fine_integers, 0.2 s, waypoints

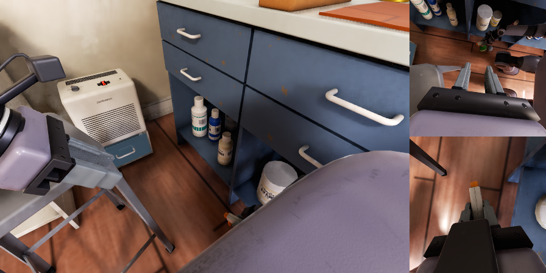R 312 -334 230, 50 16 -85, 33 -95 1, 28. L 368 -29 709, -1 -57 -82, -100 1 0, 34. Head -35 42. Camera 127 -48 946, 61 -43 -67, -57 -82 0
31238,-33413,23003,-29060,-4920,-8275,2814,36781,-2930,70881,18703,-18786,5791,3400,-6112,7334

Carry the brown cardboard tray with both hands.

33966,-32320,23555,-29079,-4660,-8503,1819,36770,-2922,70891,18700,-18786,5795,3400,-6114,7334
